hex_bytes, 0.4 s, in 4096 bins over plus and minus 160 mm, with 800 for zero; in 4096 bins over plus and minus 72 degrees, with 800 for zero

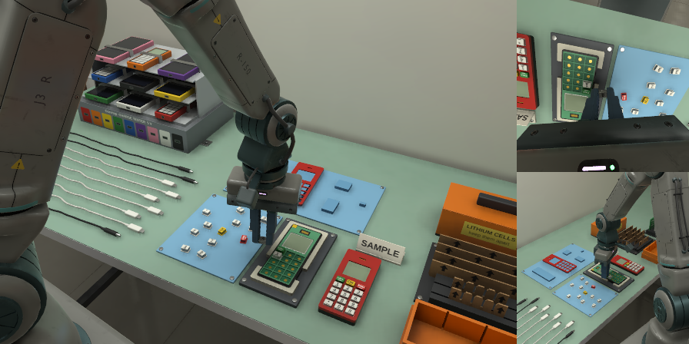R 10 536 588, -1 100 0, -98 -1 21, 12. Base. Camera 588, 0 57 82, 100 0 0

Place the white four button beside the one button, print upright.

90A6FD851801804983E79800800800
